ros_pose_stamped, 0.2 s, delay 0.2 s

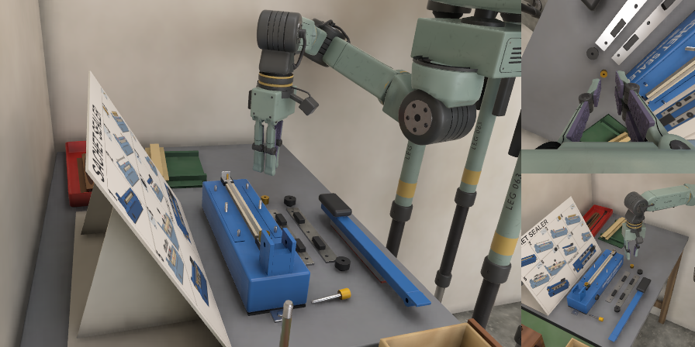R 539 -110 857, 0 1 -100, 85 52 0, 23. Base. Camera 986 619 1201, -47 -79 -40, -87 48 7
pose: {position: {x: 0.5390, y: -0.1100, z: 0.8568}, orientation: {x: -0.490, y: -0.872, z: -0.003, w: 0.001}}
gripper: {position: 0.0227}
base: {forward: 0.0000, left: 0.0000, turn_left: 0.000}

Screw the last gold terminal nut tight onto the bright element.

pose: {position: {x: 0.5324, y: -0.1193, z: 0.8061}, orientation: {x: -0.467, y: -0.884, z: 0.000, w: 0.004}}
base: {forward: 0.0001, left: 0.0000, turn_left: 0.000}
